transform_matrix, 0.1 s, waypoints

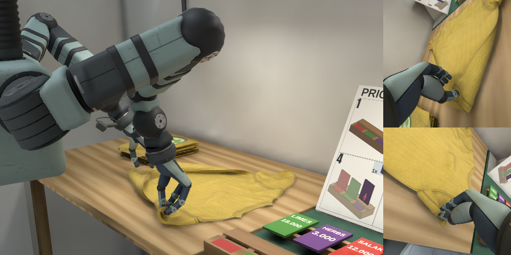R 334 -76 35, -37 5 -93, 92 -12 -37, 0, tips 13 32 105, 18 42 105, 4 40 106, -10 38 102. L 388 229 45, -2 2 -100, -85 52 3, 29, tips 13 -18 104, 18 -61 105, 3 -60 105, -10 -61 102. Base. Camera -22 -1080 465, 38 90 -23, 91 -40 -5
right matrix: 0.129 0.922 -0.365 0.334 0.992 -0.117 0.053 -0.076 0.006 -0.369 -0.929 0.035; gripper: 0.000; thumb: 0.013 0.032 0.105; index: 0.018 0.042 0.105; middle: 0.004 0.040 0.106; ring: -0.010 0.038 0.102
left matrix: -0.522 -0.853 -0.024 0.388 -0.853 0.522 0.023 0.229 -0.007 0.033 -0.999 0.045; gripper: 0.029; thumb: 0.013 -0.018 0.104; index: 0.018 -0.061 0.105; middle: 0.003 -0.060 0.105; ring: -0.010 -0.061 0.102
base: 0.000 0.000 0.000

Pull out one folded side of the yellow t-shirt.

right matrix: 0.130 0.922 -0.365 0.334 0.992 -0.118 0.055 -0.077 0.008 -0.369 -0.929 0.035; thumb: 0.018 0.070 0.081; index: 0.014 0.017 0.091; middle: 0.005 0.027 0.098; ring: -0.010 0.039 0.102
left matrix: -0.514 -0.857 -0.029 0.388 -0.858 0.514 0.018 0.229 0.000 0.034 -0.999 0.039; middle: 0.003 -0.059 0.105
base: 0.000 0.000 -0.001
